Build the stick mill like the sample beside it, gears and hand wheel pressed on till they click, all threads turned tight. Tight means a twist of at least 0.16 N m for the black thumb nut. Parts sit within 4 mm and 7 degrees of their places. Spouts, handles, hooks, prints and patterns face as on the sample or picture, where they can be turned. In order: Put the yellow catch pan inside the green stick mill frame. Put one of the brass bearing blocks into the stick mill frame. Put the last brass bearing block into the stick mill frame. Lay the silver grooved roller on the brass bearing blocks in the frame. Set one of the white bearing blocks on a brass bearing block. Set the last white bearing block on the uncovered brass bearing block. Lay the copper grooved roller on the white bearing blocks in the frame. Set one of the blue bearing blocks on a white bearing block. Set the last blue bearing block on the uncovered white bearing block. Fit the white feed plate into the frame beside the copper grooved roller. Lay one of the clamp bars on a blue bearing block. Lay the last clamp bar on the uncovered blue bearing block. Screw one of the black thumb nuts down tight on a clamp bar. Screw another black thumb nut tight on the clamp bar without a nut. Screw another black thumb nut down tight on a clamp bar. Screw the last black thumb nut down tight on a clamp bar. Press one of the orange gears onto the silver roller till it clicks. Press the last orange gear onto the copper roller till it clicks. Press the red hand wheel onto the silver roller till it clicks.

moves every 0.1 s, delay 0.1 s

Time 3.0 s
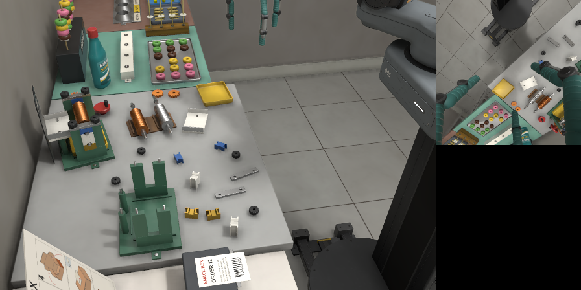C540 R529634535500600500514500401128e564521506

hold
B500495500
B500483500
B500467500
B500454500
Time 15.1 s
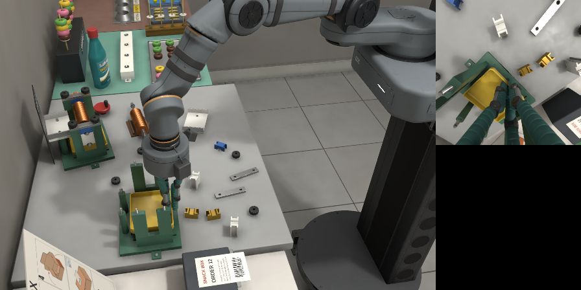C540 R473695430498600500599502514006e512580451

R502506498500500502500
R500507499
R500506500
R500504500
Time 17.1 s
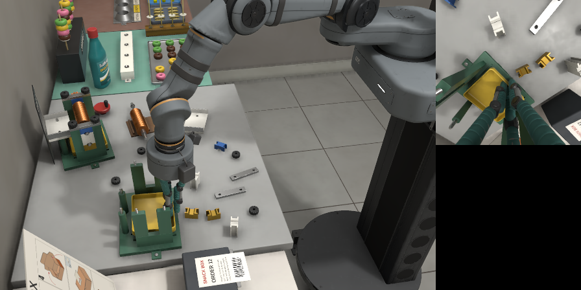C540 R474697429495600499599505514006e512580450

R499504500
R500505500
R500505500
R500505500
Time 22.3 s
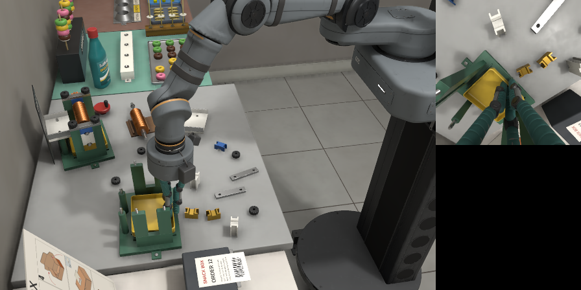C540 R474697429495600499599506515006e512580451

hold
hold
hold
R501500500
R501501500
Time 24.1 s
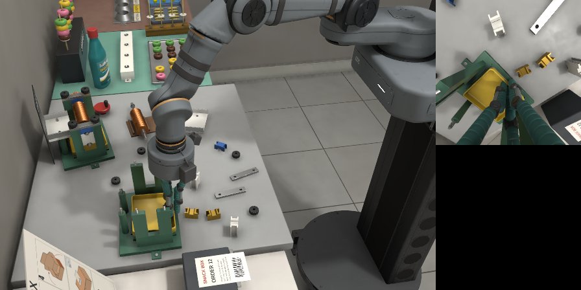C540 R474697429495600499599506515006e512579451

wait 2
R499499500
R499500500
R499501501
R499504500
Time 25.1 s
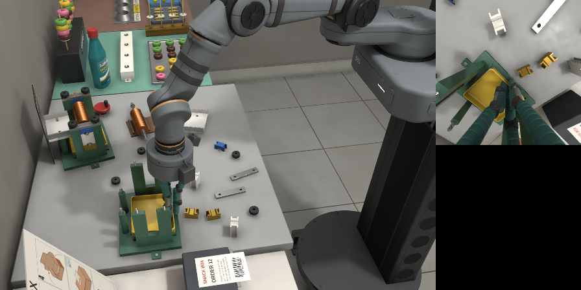C540 R474698429494600499599506515006e512581451

hold
hold
R501503500
R501500500
R501497500e501501503
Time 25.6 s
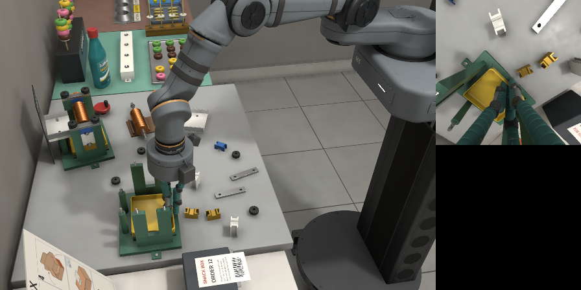C540 R474698429494600499599506515006e512581451

R500495500
hold
hold
hold
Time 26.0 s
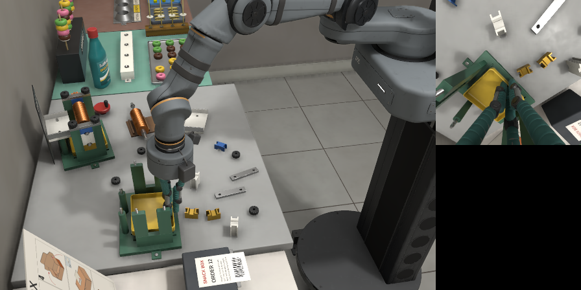C540 R474697429494600498599506515006e513580452

hold
hold
R501499500
R501500499
R501501499
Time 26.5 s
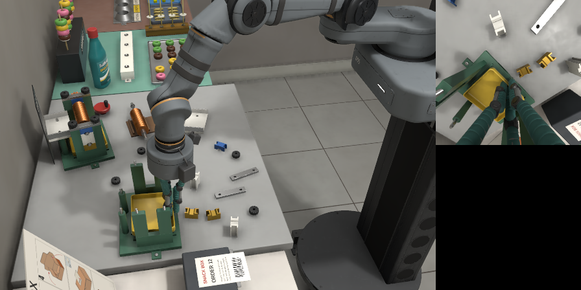C540 R474697429495600499599506515006e513580452

R500504499
R500506500
R500505500
R500505500
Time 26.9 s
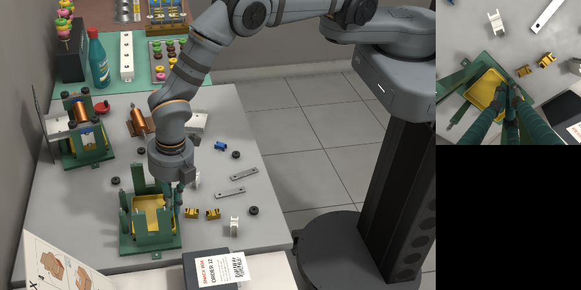C540 R474698429495600499599506515006e513581451

hold
hold
hold
R501503500
R501500500
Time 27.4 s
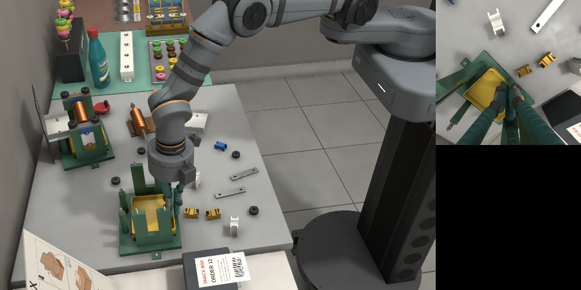C540 R474698429494600499599506515006e513581451

R501497500
R500495500
hold
hold
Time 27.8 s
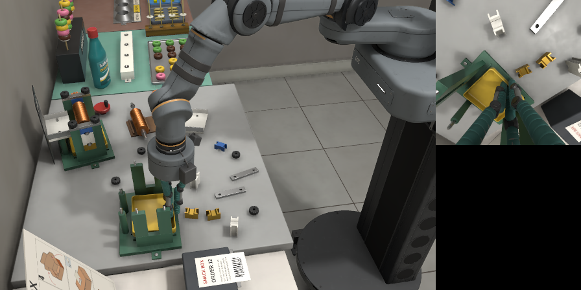C540 R474697429495600499599506515006e513580451

hold
hold
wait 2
R499500500
R499501500
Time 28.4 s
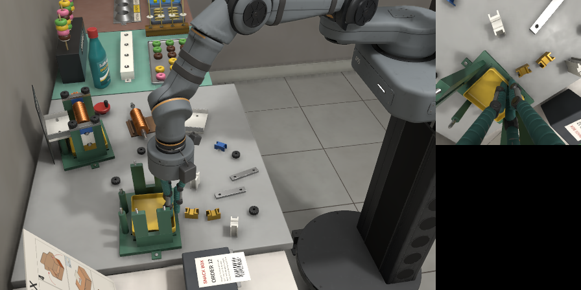C540 R474697429495600499599506515006e513580451

R499504500
R500506500
R500505500
R500505500
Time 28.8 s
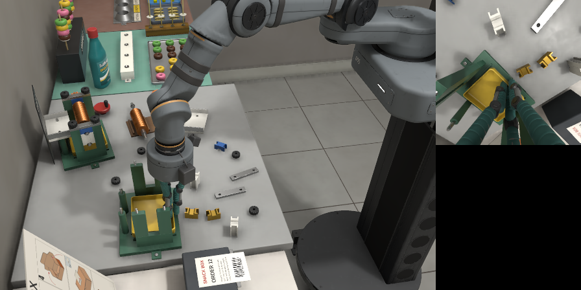C540 R474698429495600499599506515006e513581451

hold
hold
hold
R500503500
R501500500
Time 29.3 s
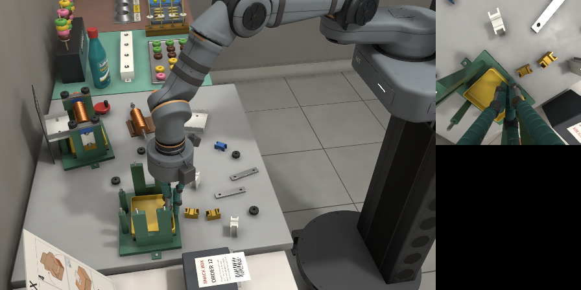C540 R474698429494600499599506515006e512581451

R500498500
R500495500
hold
hold
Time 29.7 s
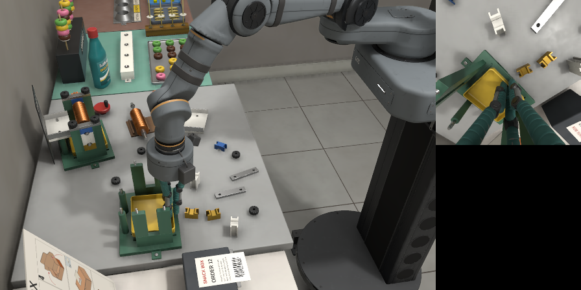C540 R474697429494600498599506515006e513580451

hold
hold
R500500501
hold
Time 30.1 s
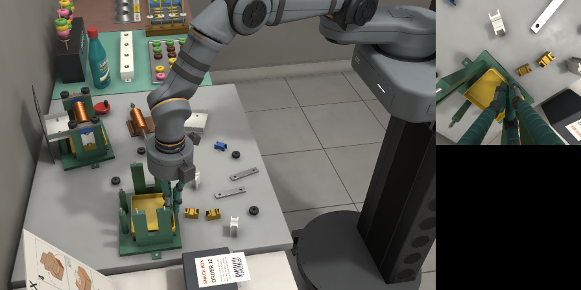C540 R474697429495600499599506515006e513580451

R501501501
R501503501
R500506500
R499506500
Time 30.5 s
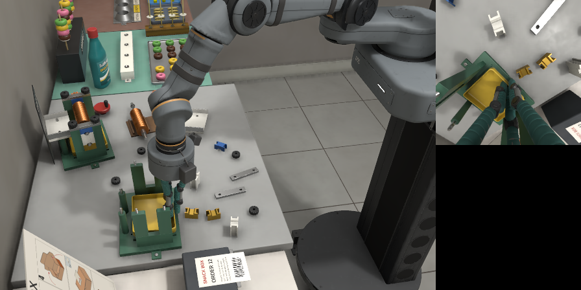C540 R474698429495600499599506515006e513580452

R500505500
hold
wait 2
R501503500
R501500500
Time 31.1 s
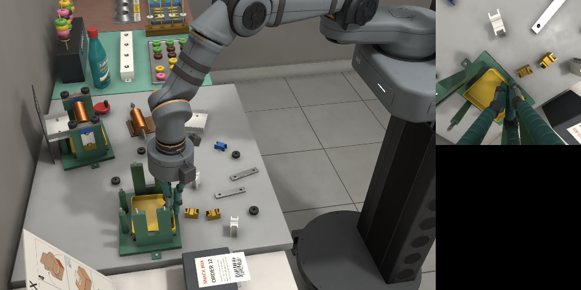C540 R474698429494600499599506515006e512581451

R501498500
R500496500
R500496500
hold
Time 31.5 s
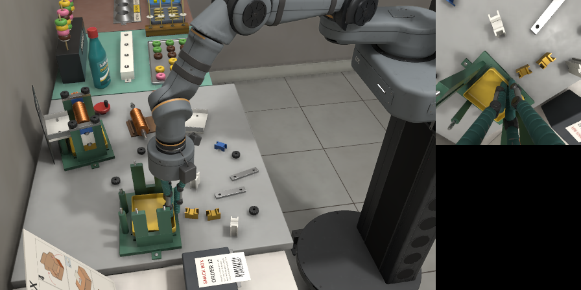C540 R474697429495600499599506515006e513580451

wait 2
R499499501
R499500501
R499501501
R500504500
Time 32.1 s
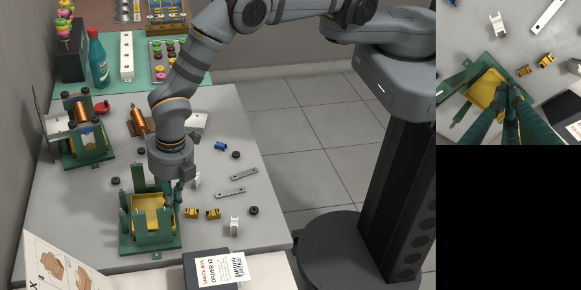C540 R474697429495600499599506515006e513580452

R500506500
R500505500
R500505500
hold
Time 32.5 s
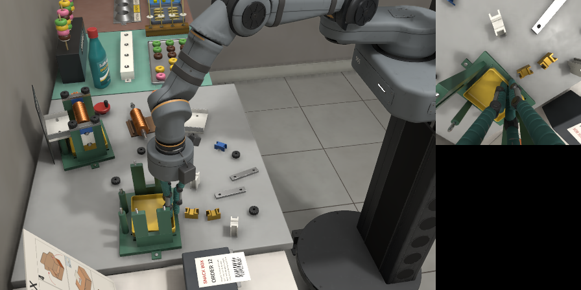C540 R474698429494600499599506515006e512581452

hold
hold
R501503501
R501500501
R501498501
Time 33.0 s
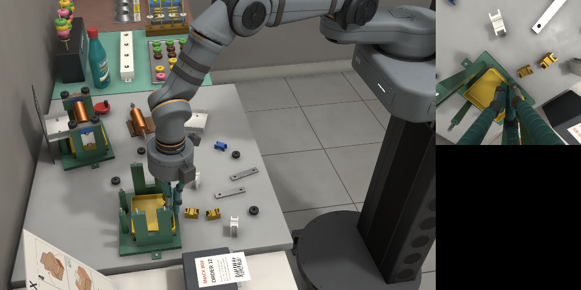C540 R474698429494600498599506515006e512581452

R500496500
R500496500
hold
hold
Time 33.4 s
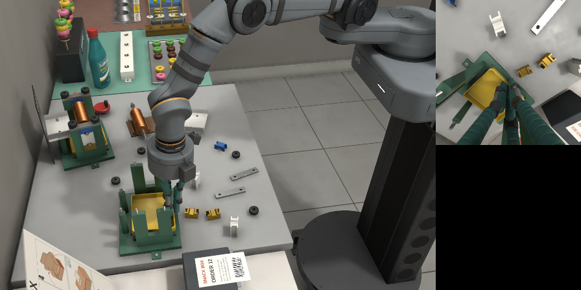C540 R474697429495600499599506515006e513580452

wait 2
R500500499
R500500498
R500501497
R500504498
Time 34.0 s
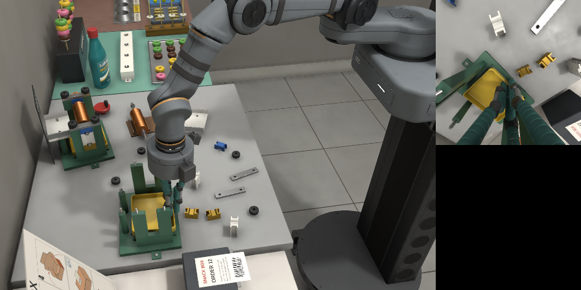C540 R474697429495600499599506515006e513580451

R500506499
R501505499
R501505499
hold
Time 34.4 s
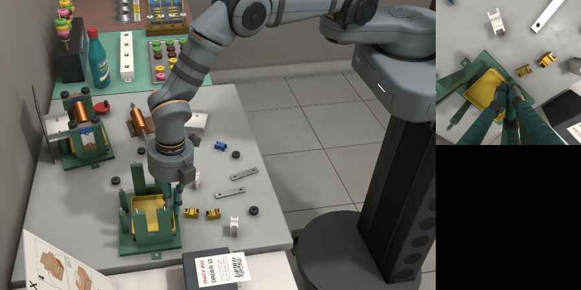C540 R474698429494600499599506515006e513581451

hold
hold
R500503499
R501500499
R501498499
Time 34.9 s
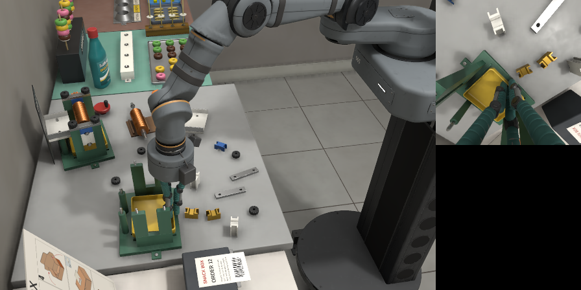C540 R474698429494600499599506515006e513581451

R500496499
R500496499
hold
hold
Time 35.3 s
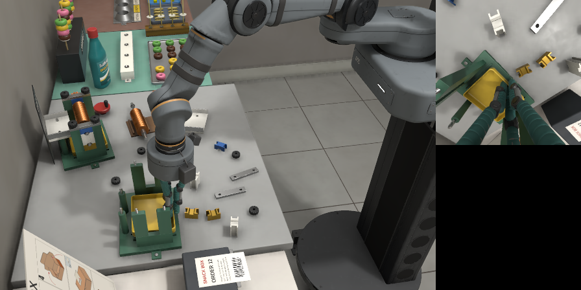C540 R474697429494600499599506515006e513580451

hold
R500500500
R499500500
R498501501
R499504501
R500506501
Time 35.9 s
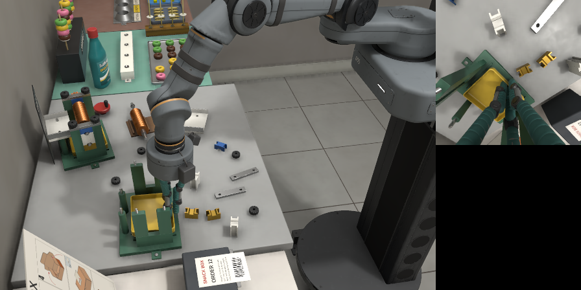C540 R474697429494600499599506515006e513580451

R500505500
R500505500
hold
hold
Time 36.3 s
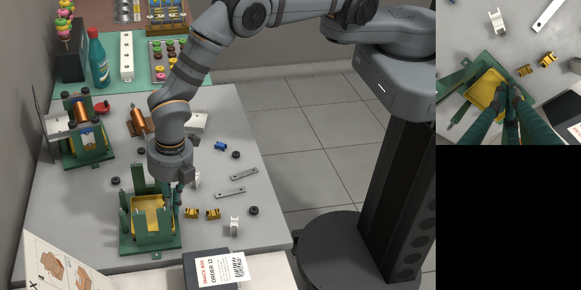C540 R474698429494600499599506515006e512582451

hold
R500503501
R500501501
R500498501
R500496500
R500496500
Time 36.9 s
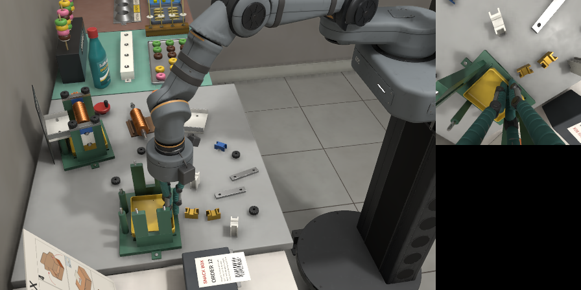C540 R474698429494600499599506515006e512581451

hold
hold
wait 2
R501500500
R502500500
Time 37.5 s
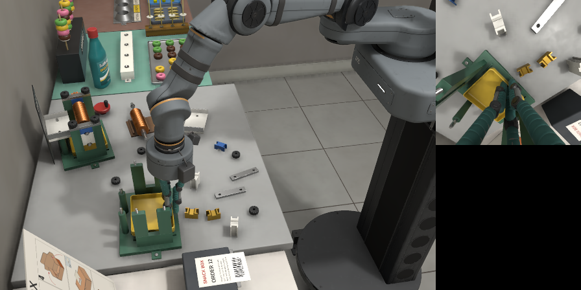C540 R474697429495600499599506515006e513580451

R502501500
R502503500
R501506500
R500506500
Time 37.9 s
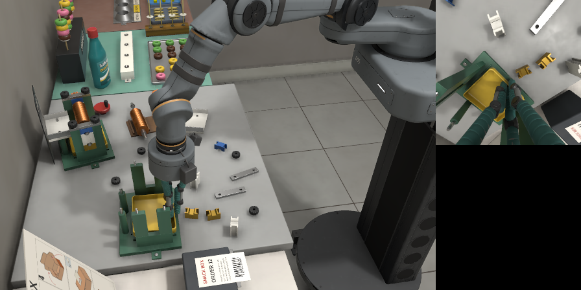C540 R475698429495600499599506515006e513580451

R500505500
hold
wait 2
R500503501
R500501501
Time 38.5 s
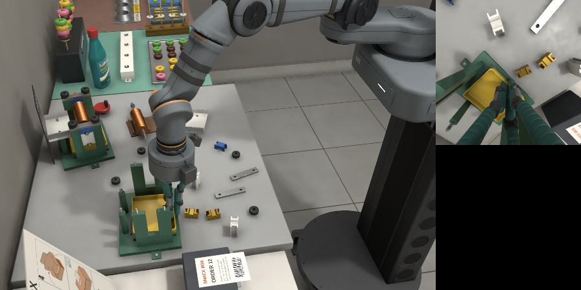C540 R474698429494600499599506515006e513581451

R500498500
R500496500
R500496500
hold
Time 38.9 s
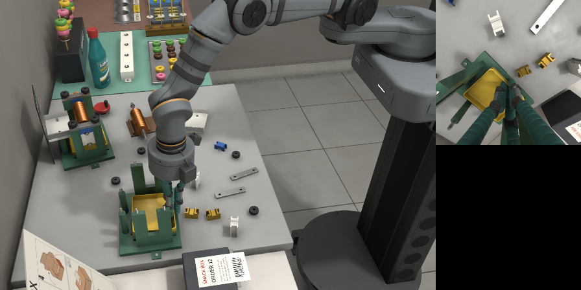C540 R474697429495600499599506515006e513580451

hold
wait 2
R499500500
R498500500
R498501501
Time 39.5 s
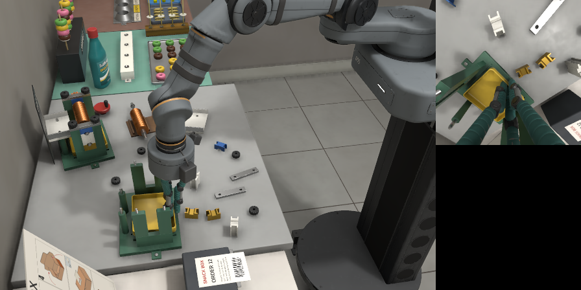C540 R474697429495600499599506515006e513580451

R499504501
R499506500
R500505500
R500505500
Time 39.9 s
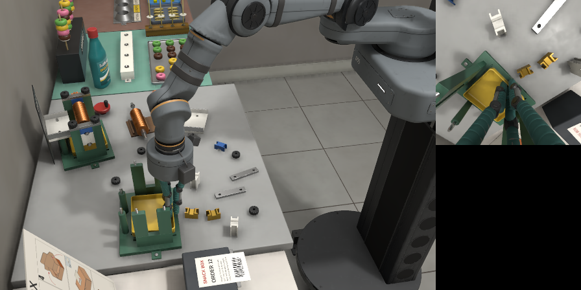C540 R474698429495600499599506515006e512581451

hold
hold
hold
R500503501
R501501501
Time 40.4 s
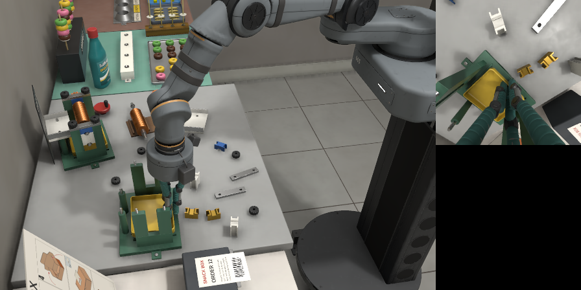C540 R473698429494600499599506515006e512581451

R501498500
R500496500
R500496500
hold
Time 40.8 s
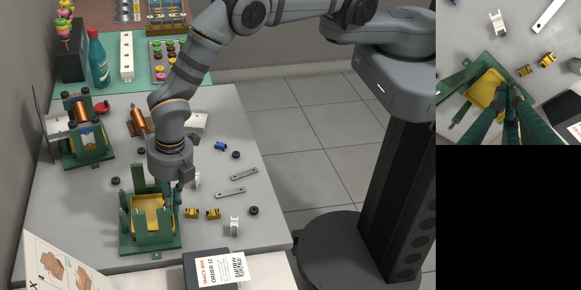C540 R474697429495600499599506515006e513580451

hold
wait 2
R501500500
R502501499
R502501498
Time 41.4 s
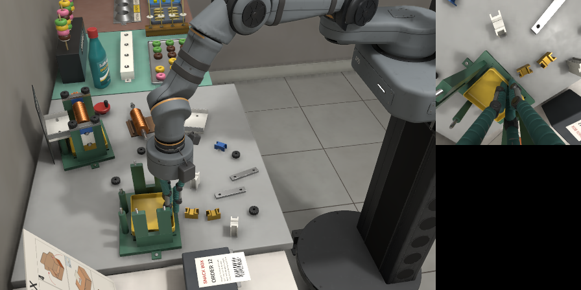C540 R474697429495600499599506515006e513580451

R501503499
R500505499
R500506500
R500505500
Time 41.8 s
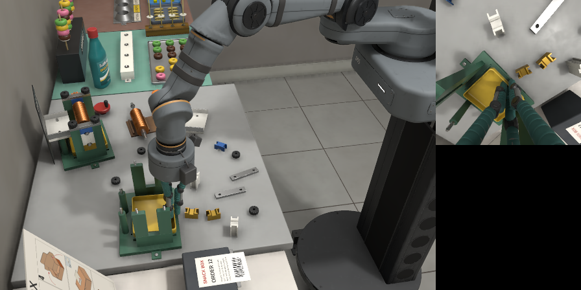C540 R474698429495600499599506515006e513581451

R500506500
hold
hold
R501503500
R501501500
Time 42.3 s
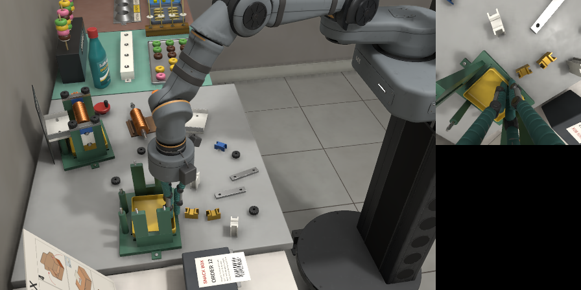C540 R474698429494600498599506515006e513581451

R500498500
R500496500
R500496500
hold
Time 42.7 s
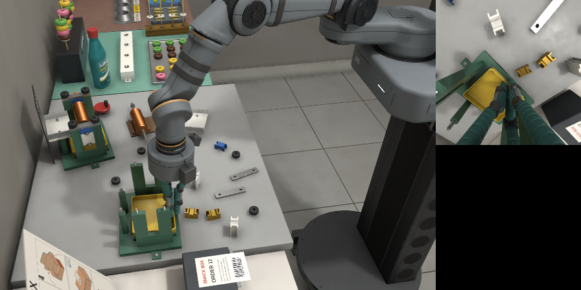C540 R474697429495600499599506515006e513580451

hold
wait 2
R499500500
hold
R498501499
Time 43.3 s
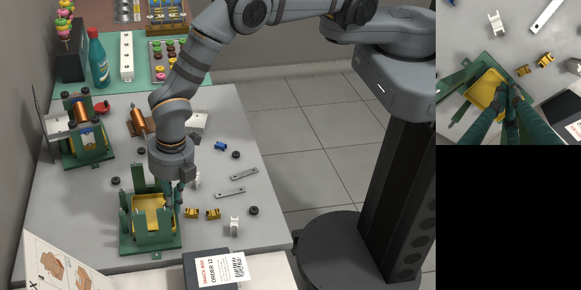C540 R474697429495600499599506515006e513580451

R499504499
R500506500
R500506500
R500506500
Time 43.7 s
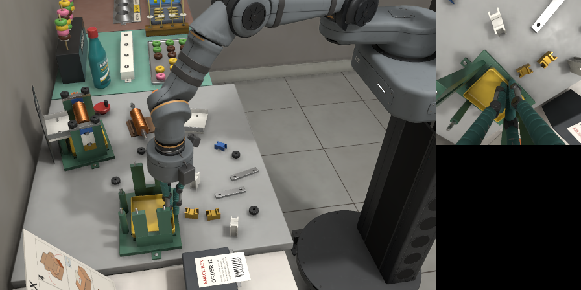C540 R474698429494600499599506515006e512581451

hold
hold
hold
R501503500
R501501500
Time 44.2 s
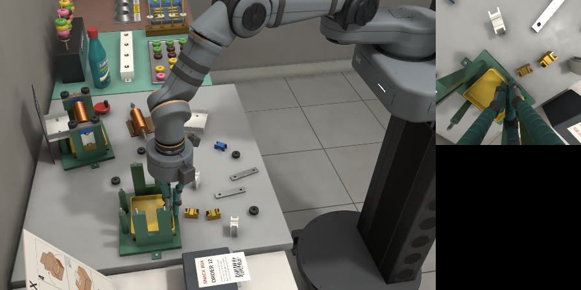C540 R474698429494600498599506515006e512582451

R500498500
R500496500
hold
hold
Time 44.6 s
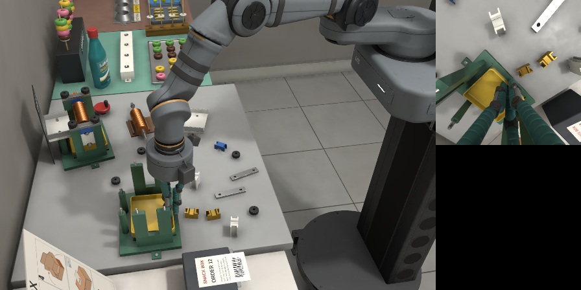C540 R474697429494600499599506515006e513581451

hold
hold
R501499501
R502500502
R501501502
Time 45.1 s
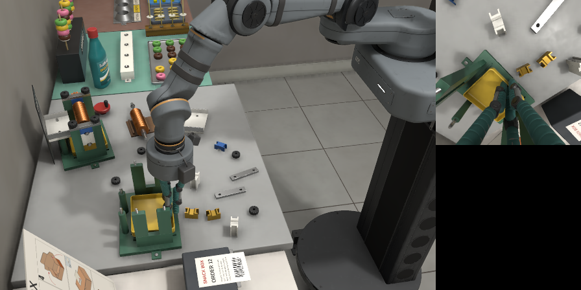C540 R474697429495600499599506515006e513580451

R500504501
R500506500
R500505500
R501506500
